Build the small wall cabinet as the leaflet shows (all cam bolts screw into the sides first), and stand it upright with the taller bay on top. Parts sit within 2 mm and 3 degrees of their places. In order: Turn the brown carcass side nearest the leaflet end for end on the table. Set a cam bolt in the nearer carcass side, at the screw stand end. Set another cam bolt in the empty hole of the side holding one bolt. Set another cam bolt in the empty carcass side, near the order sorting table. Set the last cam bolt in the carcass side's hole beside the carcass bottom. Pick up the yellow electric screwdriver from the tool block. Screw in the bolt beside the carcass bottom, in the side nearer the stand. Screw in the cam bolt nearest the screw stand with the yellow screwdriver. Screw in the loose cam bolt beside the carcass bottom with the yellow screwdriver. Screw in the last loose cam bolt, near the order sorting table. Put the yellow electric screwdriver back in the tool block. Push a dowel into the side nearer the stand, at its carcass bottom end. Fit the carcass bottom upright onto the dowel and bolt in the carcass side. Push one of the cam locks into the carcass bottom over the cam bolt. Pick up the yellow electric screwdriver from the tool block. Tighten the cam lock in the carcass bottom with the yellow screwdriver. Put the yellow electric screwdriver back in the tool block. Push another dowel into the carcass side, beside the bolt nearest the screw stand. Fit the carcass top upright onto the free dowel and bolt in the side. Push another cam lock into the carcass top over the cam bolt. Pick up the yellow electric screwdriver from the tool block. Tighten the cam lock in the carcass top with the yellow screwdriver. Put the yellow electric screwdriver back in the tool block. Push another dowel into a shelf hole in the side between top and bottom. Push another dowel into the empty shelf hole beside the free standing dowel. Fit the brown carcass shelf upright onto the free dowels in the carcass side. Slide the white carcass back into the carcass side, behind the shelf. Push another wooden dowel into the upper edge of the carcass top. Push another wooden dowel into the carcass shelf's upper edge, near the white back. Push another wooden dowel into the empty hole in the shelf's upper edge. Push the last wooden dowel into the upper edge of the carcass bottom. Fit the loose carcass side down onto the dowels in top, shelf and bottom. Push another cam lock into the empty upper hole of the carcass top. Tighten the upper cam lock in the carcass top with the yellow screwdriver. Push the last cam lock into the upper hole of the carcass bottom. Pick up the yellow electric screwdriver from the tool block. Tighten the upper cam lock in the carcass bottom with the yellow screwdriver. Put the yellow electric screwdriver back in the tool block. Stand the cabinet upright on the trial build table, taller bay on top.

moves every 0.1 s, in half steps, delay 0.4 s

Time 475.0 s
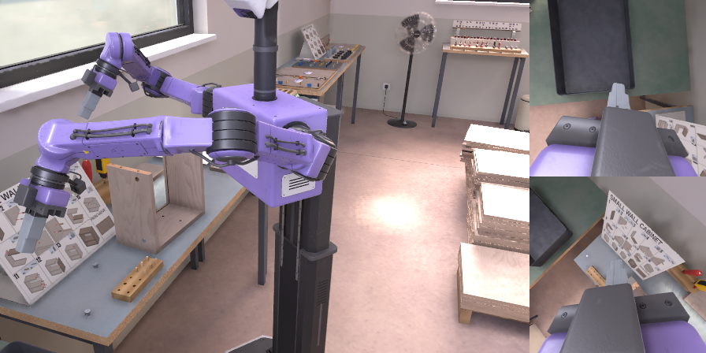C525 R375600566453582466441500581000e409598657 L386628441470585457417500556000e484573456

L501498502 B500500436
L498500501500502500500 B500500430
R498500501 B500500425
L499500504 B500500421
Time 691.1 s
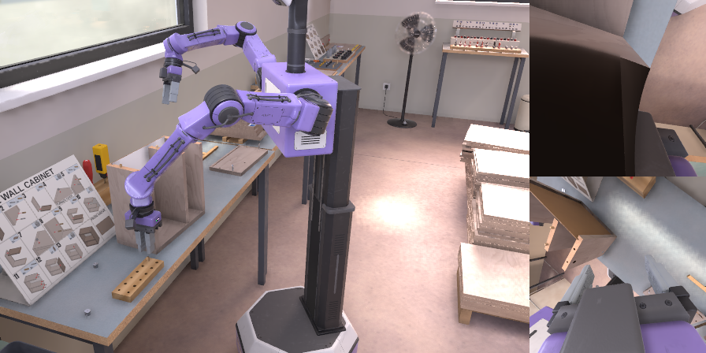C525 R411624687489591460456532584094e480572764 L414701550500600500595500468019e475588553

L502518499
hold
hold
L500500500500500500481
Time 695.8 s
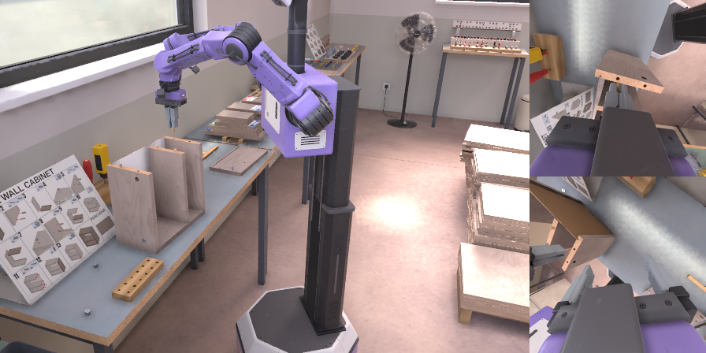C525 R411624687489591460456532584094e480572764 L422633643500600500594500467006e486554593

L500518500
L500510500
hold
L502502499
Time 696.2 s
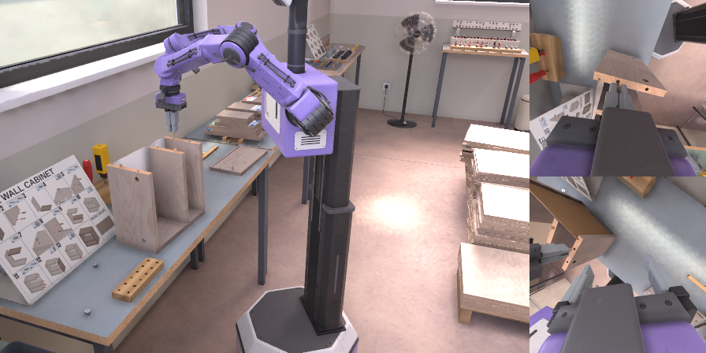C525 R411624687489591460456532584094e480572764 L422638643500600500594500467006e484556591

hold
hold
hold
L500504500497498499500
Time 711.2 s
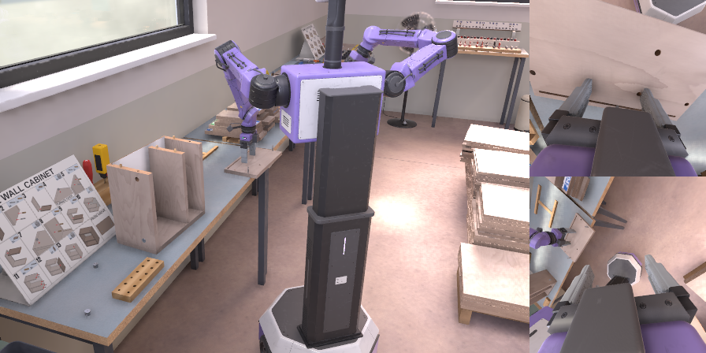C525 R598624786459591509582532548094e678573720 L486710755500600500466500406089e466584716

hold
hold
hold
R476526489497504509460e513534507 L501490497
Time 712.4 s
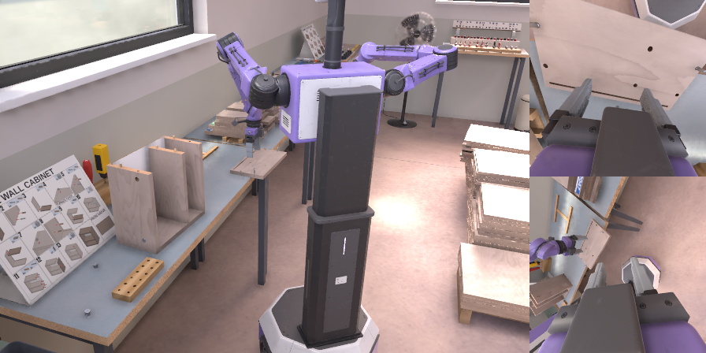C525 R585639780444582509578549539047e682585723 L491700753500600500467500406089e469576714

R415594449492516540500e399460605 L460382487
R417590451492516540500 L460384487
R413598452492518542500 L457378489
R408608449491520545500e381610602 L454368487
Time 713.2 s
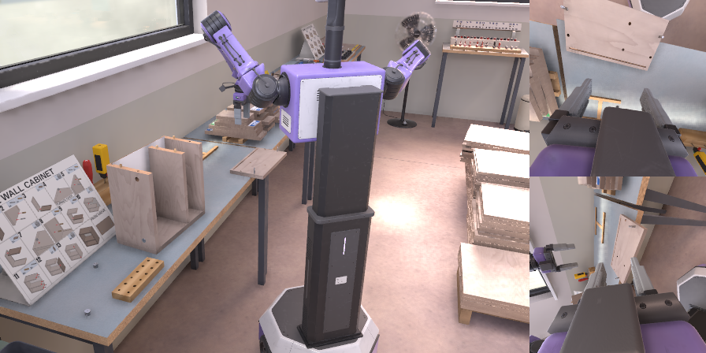C525 R552675762413546518549586517047e660587748 L477659749500600501467501406089e459554687

R410606447491520545500 L468406491
R420596452492518540500 L477436493
R437578459493514532500 L487466498
R457554471495510523500
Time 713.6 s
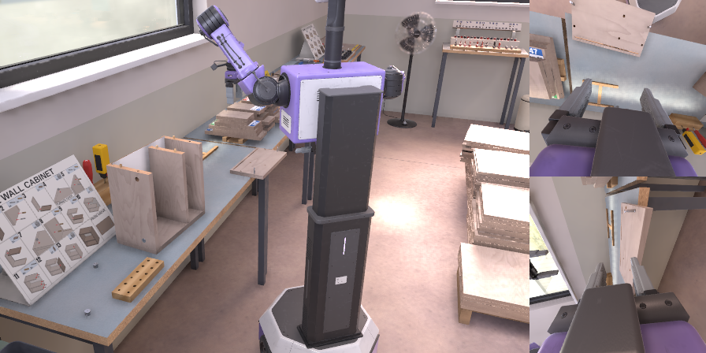C525 R535694752407523527526596507047e641615759 L470636747500600501467501406089e457549671

R476528484497506511500 L500498500
hold
R497502499
hold
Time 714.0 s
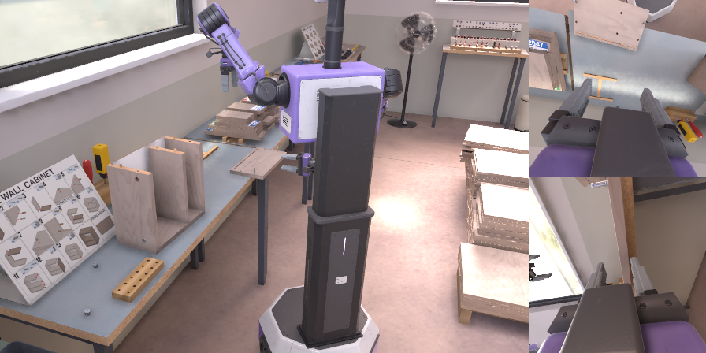C525 R522710744407503536503600501047e624643751 L466625746500600500467500406089e459546666

hold
hold
hold
R501500502
hold
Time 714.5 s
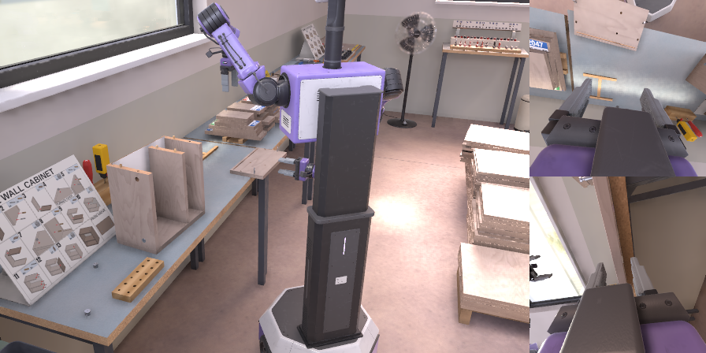C525 R520712743407500538500600500047e620649747 L466625746500600500467500406089e459546666

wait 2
R478500509500500500493
R455500518
R436500524
R434500525e455508491
R443500520
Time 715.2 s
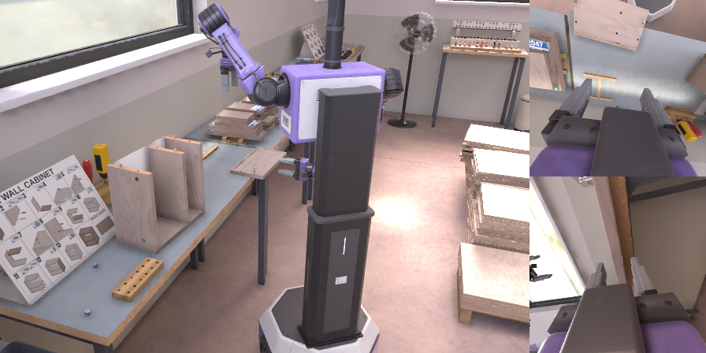C525 R520712743407500538500600500047e620649747 L466625746500600500467500406089e459546666

R454500519
R464500513
R468500512
R480500509
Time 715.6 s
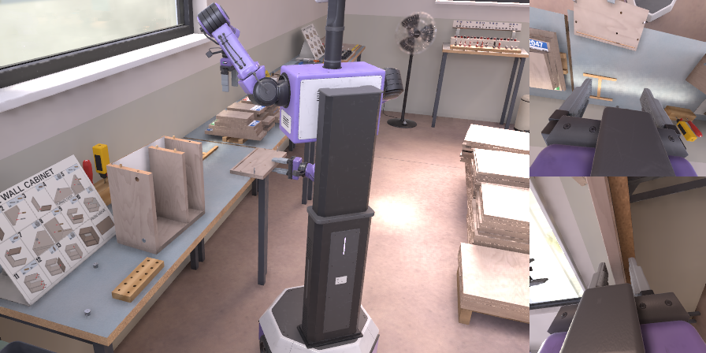C525 R511713747407500537500600500040e613649747 L466625746500600500467500406089e459546666

R489500506
hold
R500498500500500500460
hold
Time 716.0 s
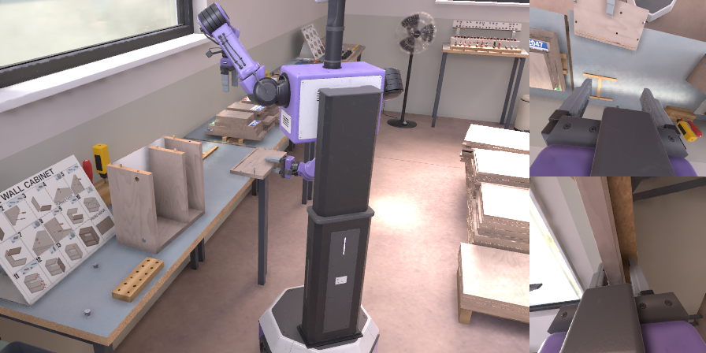C525 R503713750407500538500600500040e607650745 L466625746500600500467500406089e459546666

hold
hold
hold
hold
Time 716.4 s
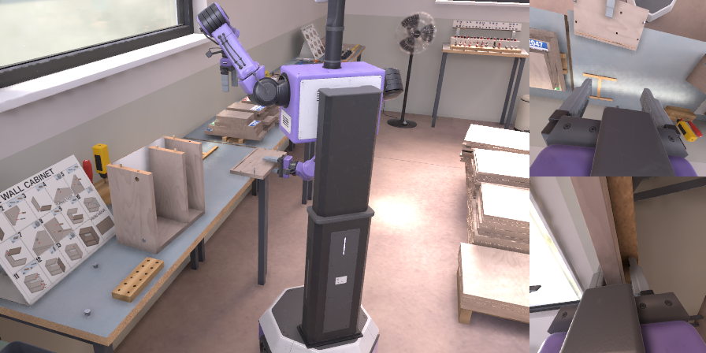C525 R502712750407500538500600500022e607650745 L466625746500600500467500406089e459546666

R500480500 L500498500
R501458497
R508444487
R518446469
R534460441e539500504
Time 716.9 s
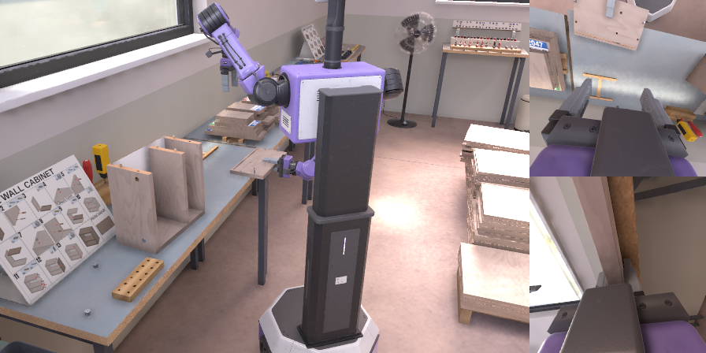C525 R502712750407500538500600500022e607650745 L466625746500600500467500406089e459546666

R545474423e542514493
R548488420
R540494433
R525496459
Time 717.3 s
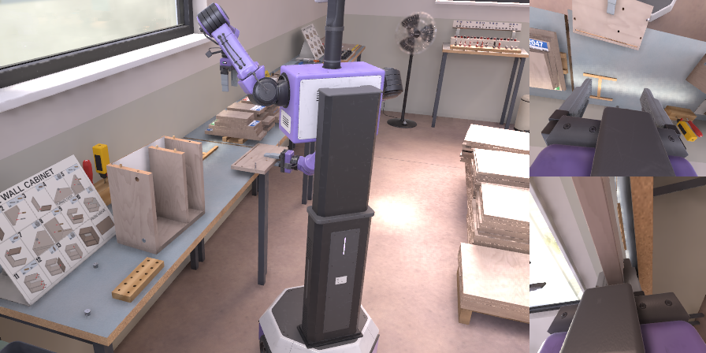C525 R504705747407501538501600500023e611646749 L466625746500600500467500406089e459546666

R510498478
R502498493
hold
R500498500501500504500
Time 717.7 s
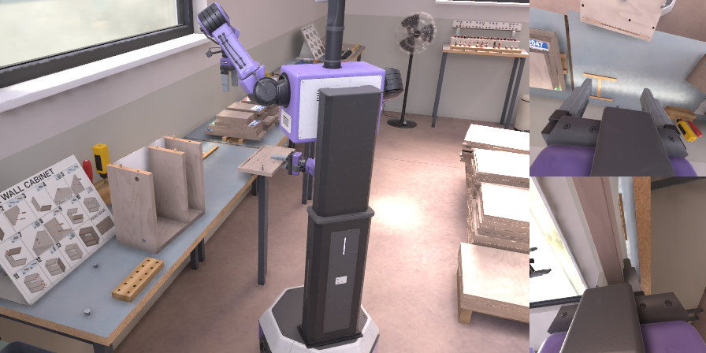C525 R512703735407501538501600500023e618648748 L466625746500600500467500406089e459546666

hold
hold
B500500499
B500500493
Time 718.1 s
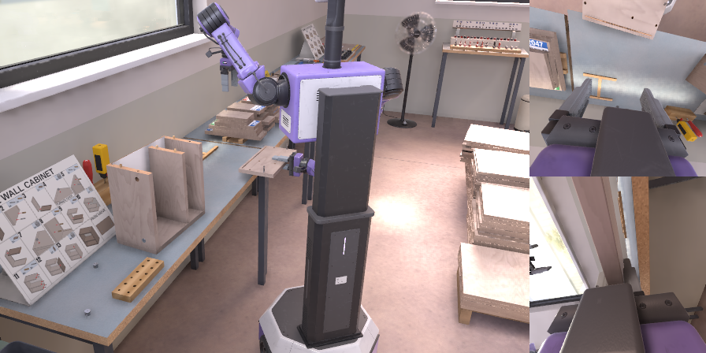C525 R513703733407501538501600500023e618649747 L466625746500600500467500406089e459546666

B500500480
R502496499 B500500465
R504496501 L505500503 B500500452
B500500441
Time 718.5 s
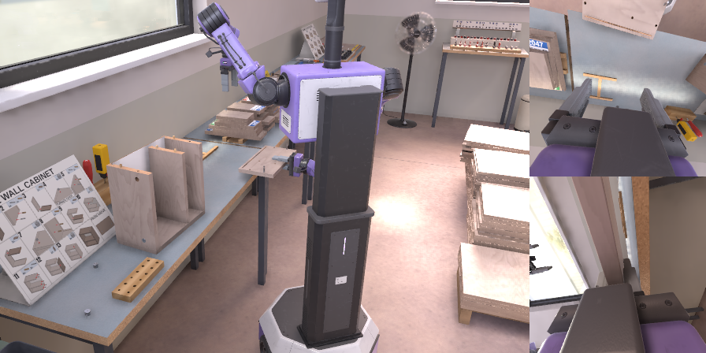C525 R513703733407500538500600500023e618649747 L466625746500600500467500406089e459546666

B500500432
B500500426
R502496499 L502498499 B500500423
B500500422
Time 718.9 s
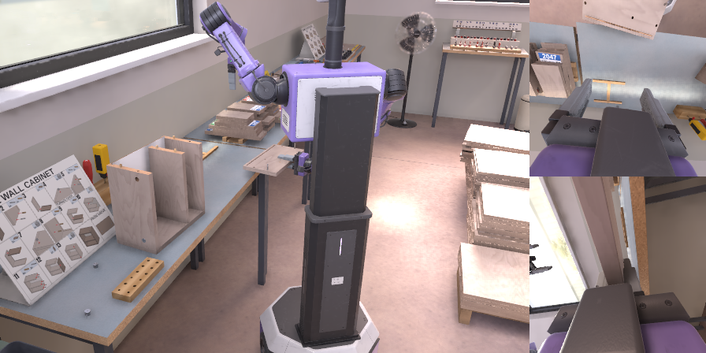C525 R521703738412500547500600500023e626649742 L476625756500600500457500410089e460546675

B500500424
B500500429
B500500437
B500500447
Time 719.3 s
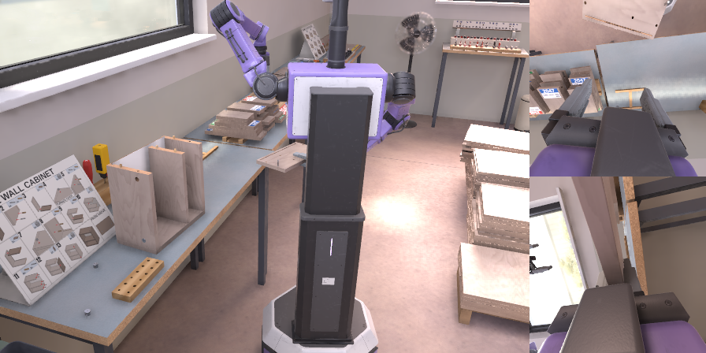C525 R540703746424500565500600500023e642649728 L500625773500600500439500421089e466546696

L497500497 B500500459
B500500472
B500500487
R496498499 L495500497 B497500497
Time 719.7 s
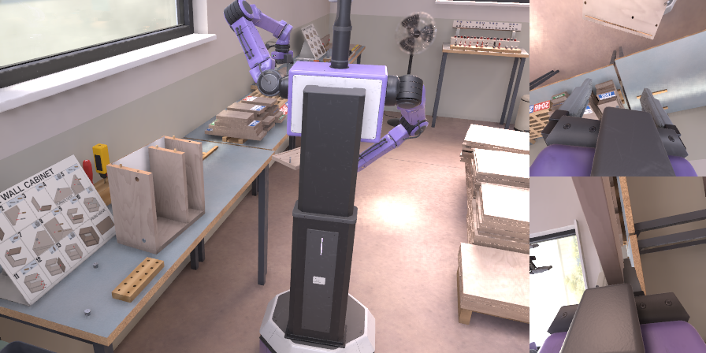C525 R559703749438500579500600500023e656649711 L524625784500600500425500434089e477546716

B491500501
B484500501
B476500500
B468500500
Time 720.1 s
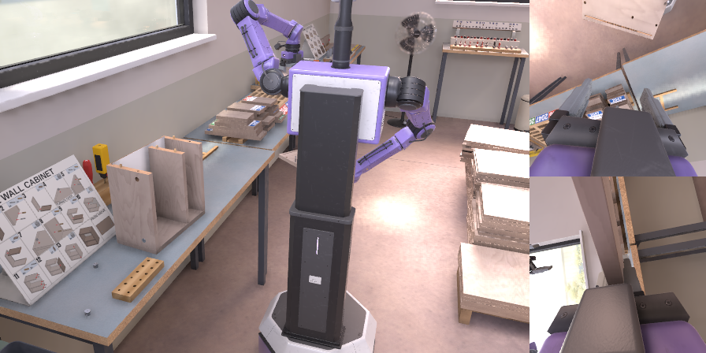C525 R565703749444500583500600500023e660649702 L533625786500600500420500440089e482546723

B461500500
R499494496 B455500500
B448500500
B443500500
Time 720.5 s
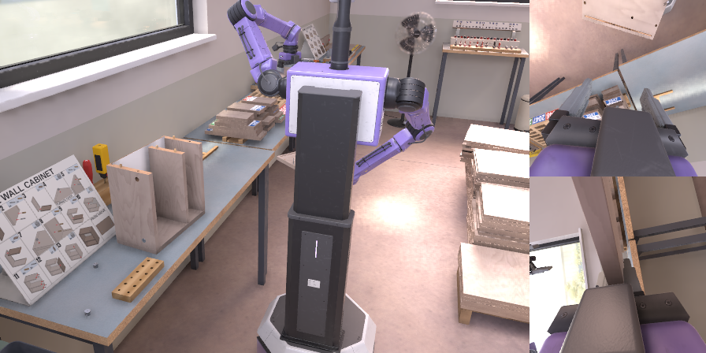C525 R562703743444500583500600500023e658649697 L530625779500600500420500440089e480546718

B438500500
B434500500
B430500500
B428500500
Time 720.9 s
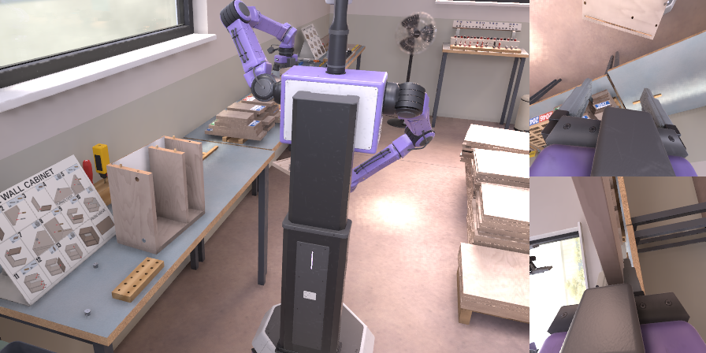C525 R556703721444500583500600500023e651649674 L523625758500600500420500440089e473546694

B426500500
B425500500
B424500500
B424500500
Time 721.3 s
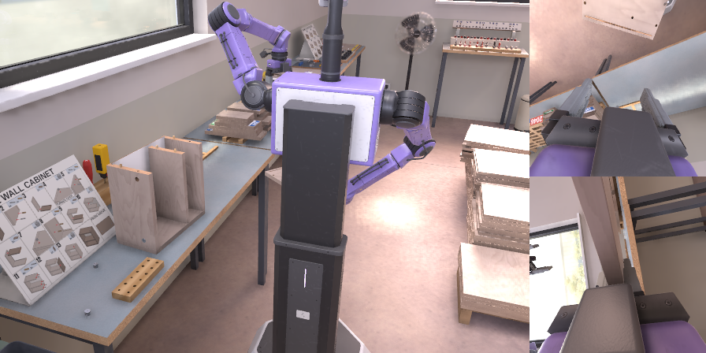C525 R548703697444500583500600500023e645649654 L516625734500600500420500440089e467546675

B425500500
B428500500
B431500500
B435500500
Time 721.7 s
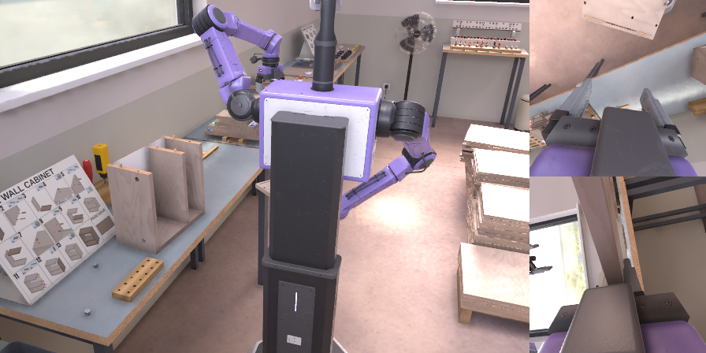C525 R539703667444500583500600500023e635649624 L507625704500600500420500440089e458546645

B439500500
B443500500
B449500501
B455500501
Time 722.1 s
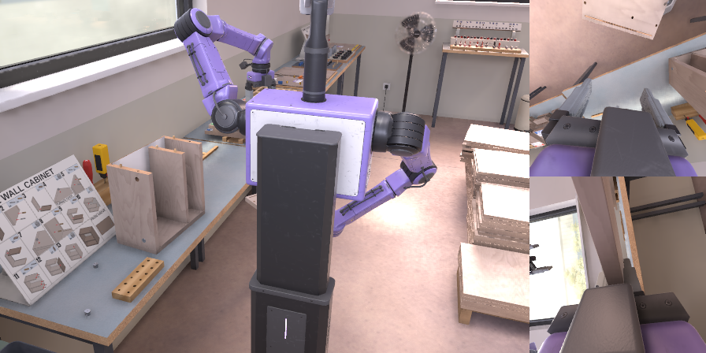C525 R529703636444500583500600500023e624649589 L497625672500600500420500440089e447546610

B462500500
B469500500
B477500500
B484500500
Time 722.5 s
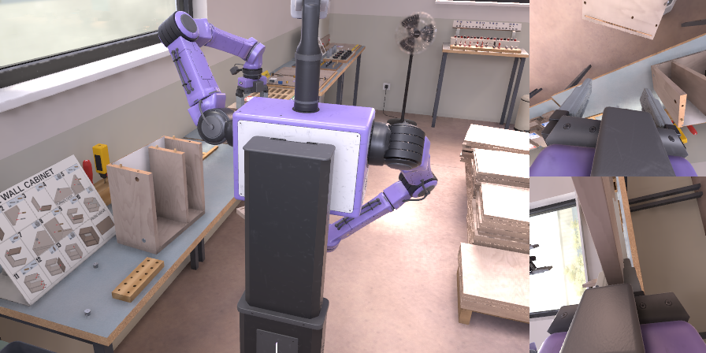C525 R523703617444500583500600500023e619649573 L491625653500600500420500439089e441546593

B491500500
B497500504
B500500514
B501500528
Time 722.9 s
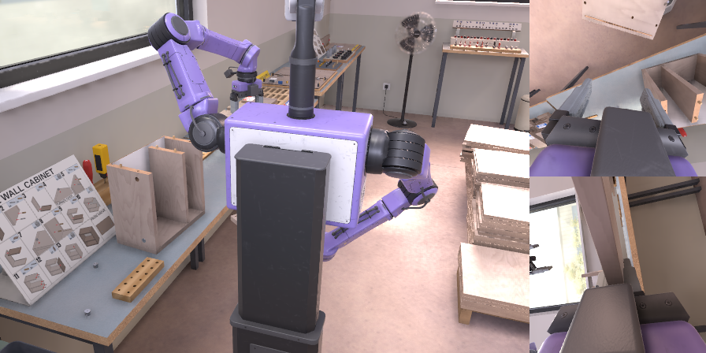C525 R519703606444500583500600500023e615649560 L487625642500600500420500439089e437546580

L497498499 B501500542
R495496497503500501500 B500500555
L494498495 B500500565
B500500572
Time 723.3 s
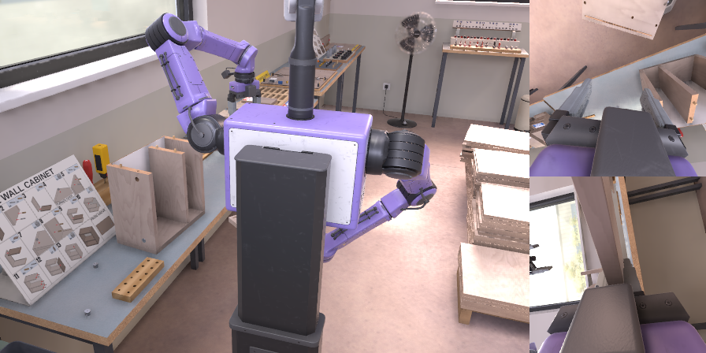C525 R517703605442500581500600500023e614649559 L484625640500600500422500438089e436546577

B500500576
L500500500 B500500578
B500500578
B500500574
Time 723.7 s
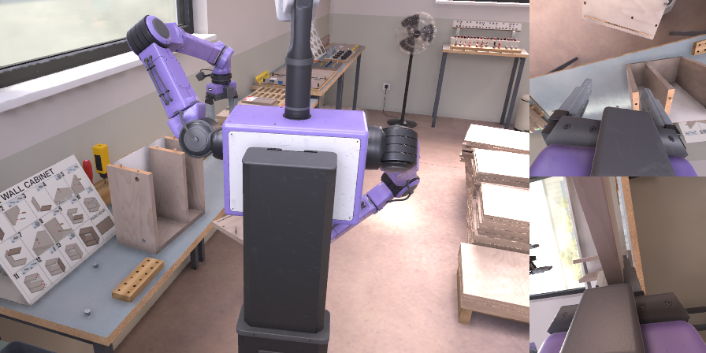C525 R502703603429500571500600500023e606649572 L463625633500600500433500426089e427546564

B500500568
B500500558
B500500547
L504498501 B500500534
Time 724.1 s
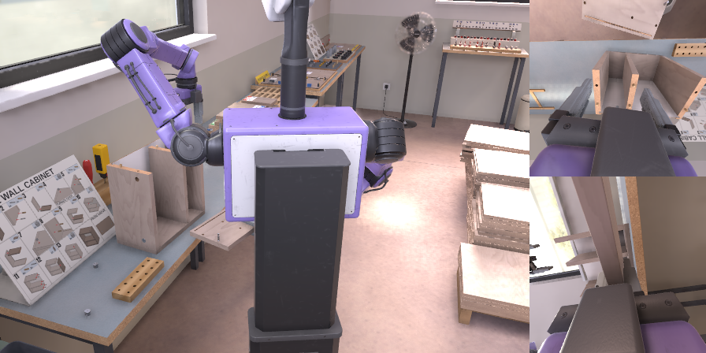C525 R482703597415500553500600500023e590649590 L437625617500600500451500413089e417546542

B500500521
hold
R503496501 L505500503
hold
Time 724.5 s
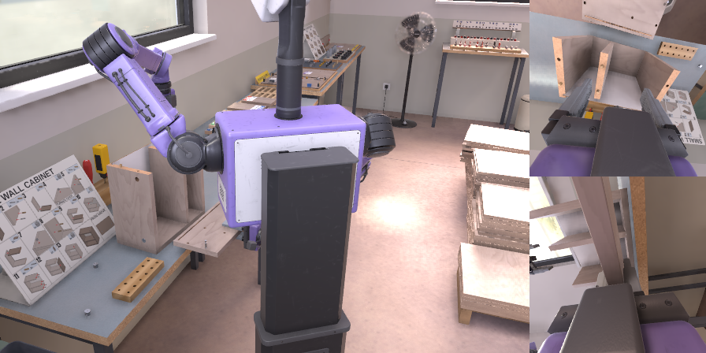C525 R468703589408500539500600500023e575649601 L421625603500600500466500406089e414546524

R503496501
hold
hold
L512486505502504508460
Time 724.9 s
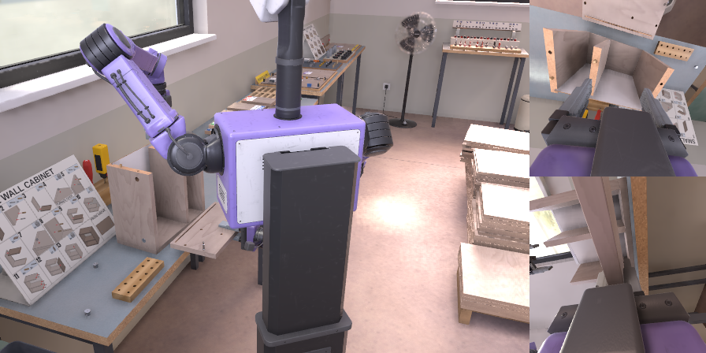C525 R467703588407500537500600500023e572649603 L420625600500600500468500405089e413546520

L524470511507508515460
L535454518509512522460
L540450519510512526460
L537454518509510522460e534480500
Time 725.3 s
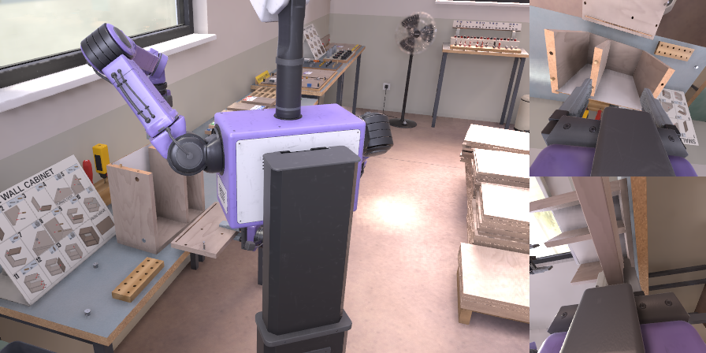C525 R467703588407500537500600500023e572649603 L420625601500600500468500405089e413546520

L530466514508508518482e515492502
L515480508
hold
L500498500
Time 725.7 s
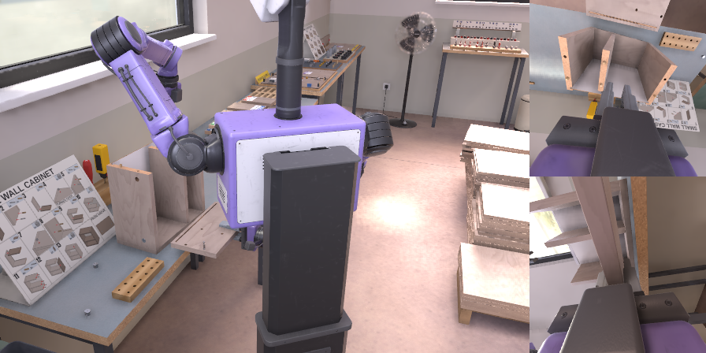C525 R467703588407500537500600500023e572649603 L426618604487599505462500408006e419542521

hold
hold
hold
hold
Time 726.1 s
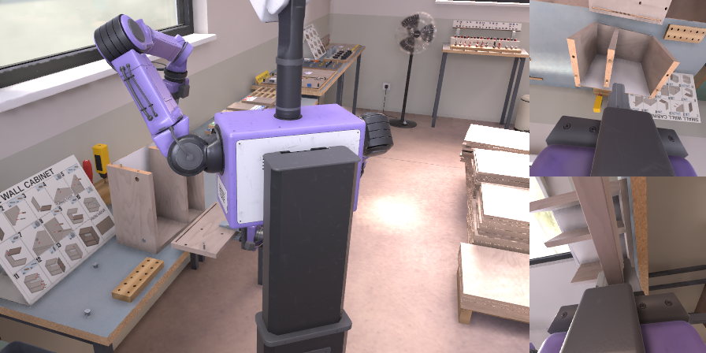C525 R467703588407500537500600500023e572649603 L428614605481598508459500409000e421541521

hold
L499498498
L501498497
hold
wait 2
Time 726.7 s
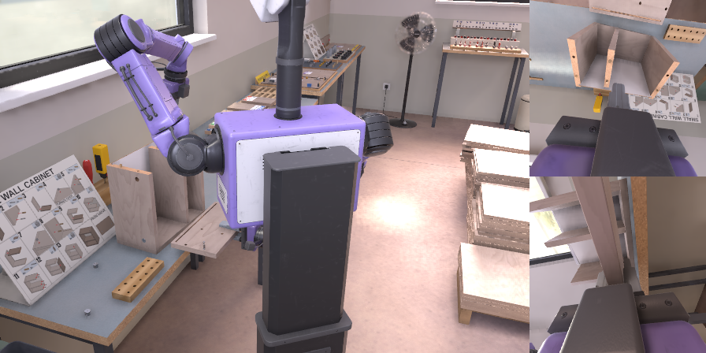C525 R467703588407500537500600500023e572649603 L428614605481598508459500409000e421541521

R522482522501496502500
R542466546498490501500
R562454571490488495500
R568452575482486489500
R565454574472490484500
R556458564466494479500e562388531
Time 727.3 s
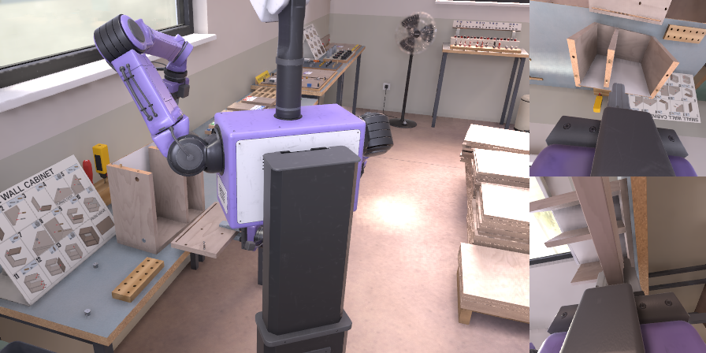C525 R468702589407500536500600500023e573648603 L428614605481598508459500409000e421541521

R547464556463498476500e554396519
R543468551463500476500
R540470548463502476500
R540472546463506476500
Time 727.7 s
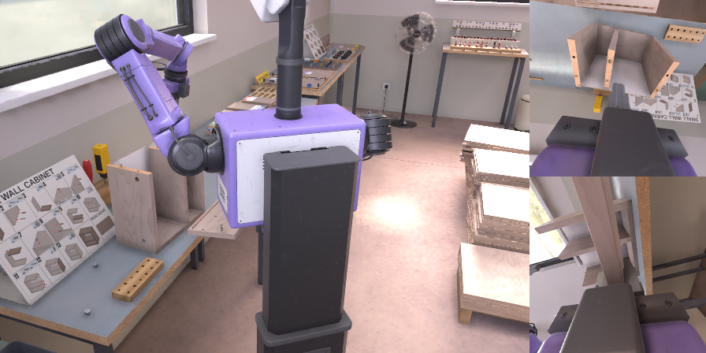C525 R480694602404512527509599487023e586625614 L428614605481598508459500409000e421541521

R537470545463508476500
R537472545465510475500
R535470544465512475500
R537470543465514475500
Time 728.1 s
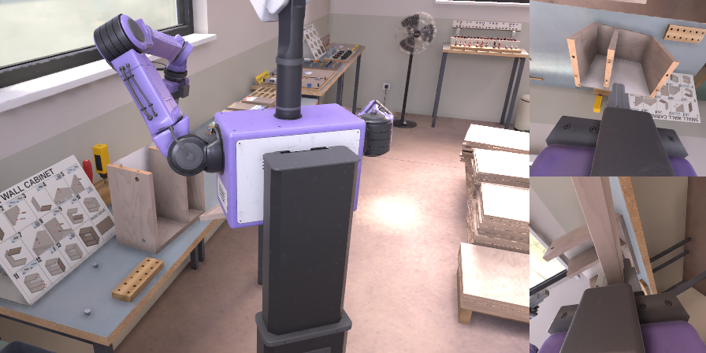C525 R487689611408533521525590465023e593608616 L428614605481598508459500409000e421541521

R534470542465516475500
R534470542465518475500
R532470542467520475500
R532468542467522477500 L499500498
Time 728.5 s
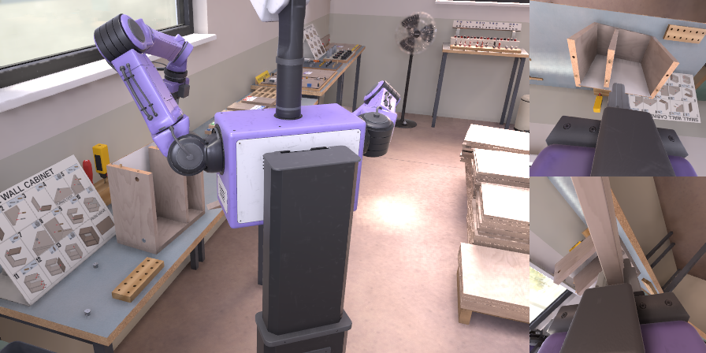C525 R493686618415550518535578447023e596596615 L428614605481598508459500409000e421541521

R530466541470524478500
R530466541470528478500
R528464542473530479500
R527464540471532482500
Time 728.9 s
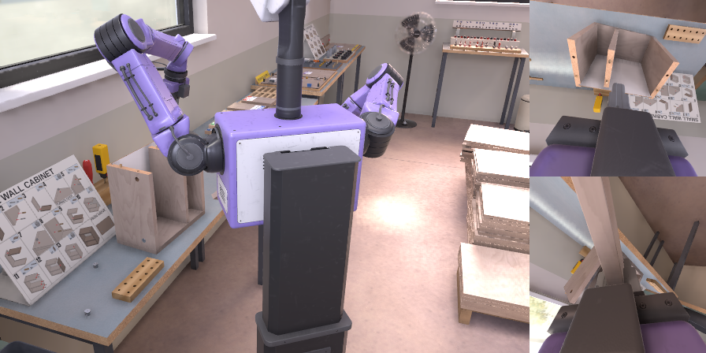C525 R499681626428568513540555427023e594579611 L428614605481598508459500409000e421541521

R525464538474532483500
R522464537474534485500
R520462538475536487500
R520460536476538489500
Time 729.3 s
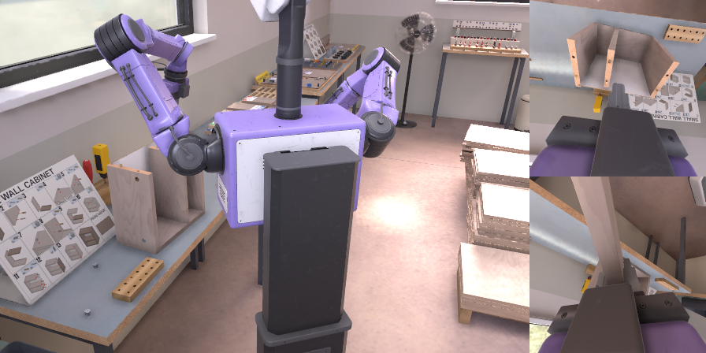C525 R504676632439579510534537414023e590570608 L428614605481598508459500409000e421541521

R517460533477540493500
R513460529477540495500
R508460525479540498500
R507462521480540502500
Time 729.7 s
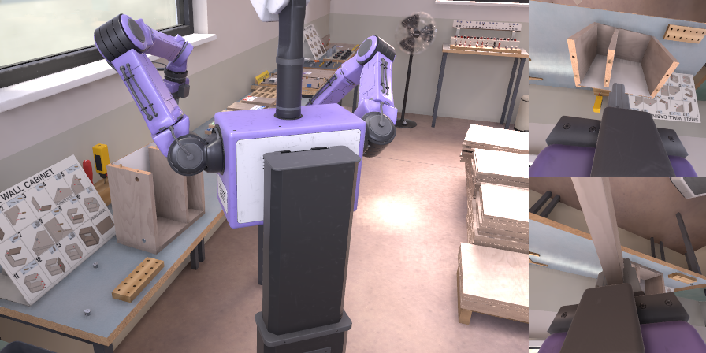C525 R508670639451587507515517403023e582560603 L428614605481598508459500409000e421541521

R502462518481542506500
R500466515482540508500
R499474511487526506500
R501484504495512504500
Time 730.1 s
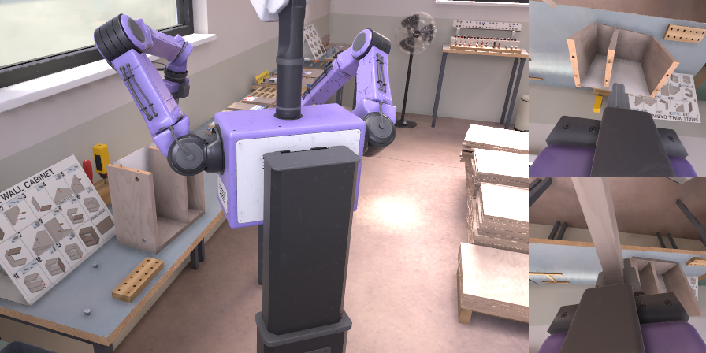C525 R510665644456589506494504400022e579556600 L428614605481598508459500409000e421541521

hold
hold
R499496498500500500500
hold
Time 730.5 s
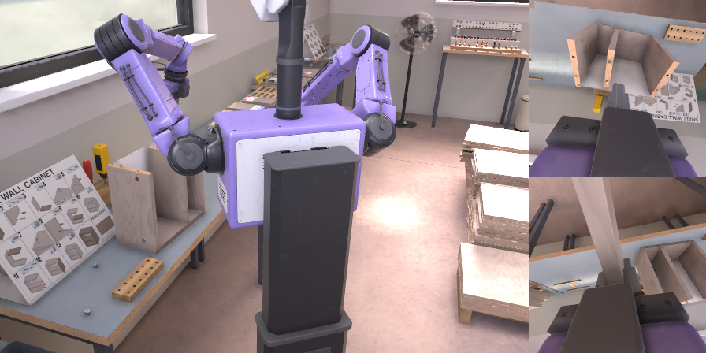C525 R511659647454589506471492405022e578554598 L428614605481598508459500409000e421541521

hold
R498484501494514506500
R495474504487528511500
R490466503482538516500
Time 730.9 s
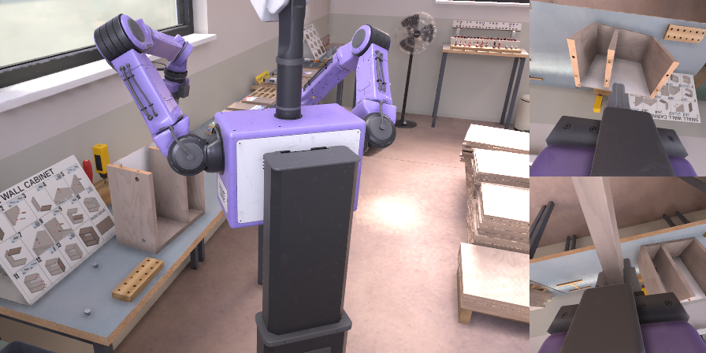C525 R511659647454589506470491405022e578553598 L428614605481598508459500409000e421541521

R487466500483538518500
R484466497483536520500
R482466495482536522500e532502496
R480468490481534525500e539506498
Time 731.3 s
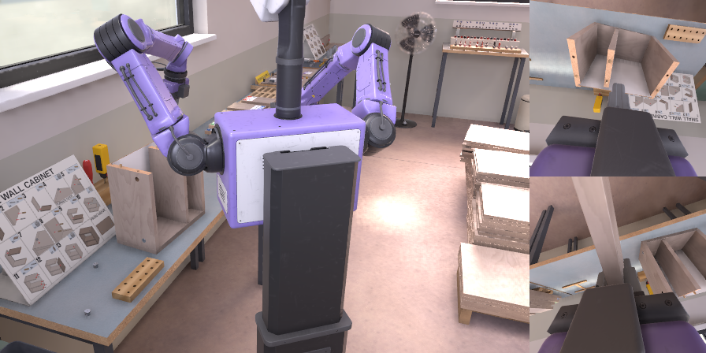C525 R510657648452587507461485409022e578553597 L428614605481598508459500409000e421541521

R477470486481534527500e542510499
R476470483482532529500e544512501
R473470479482532531500e547518502
R469470476482530531500e552524507
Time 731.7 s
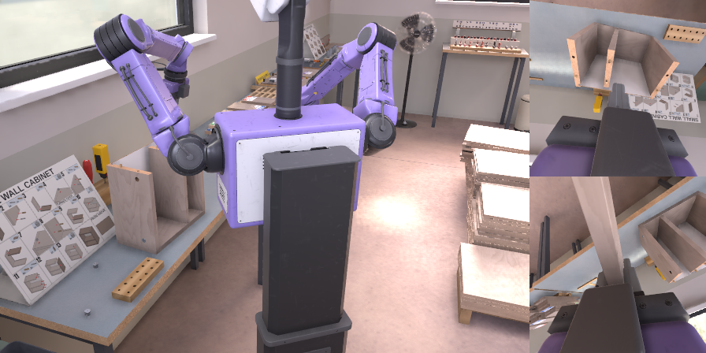C525 R506651647442581509442468425022e584552596 L428614605481598508459500409000e421541521

R468472472483528533500
R465472469481526533500
R464474465482524535500
R461474462480524536500
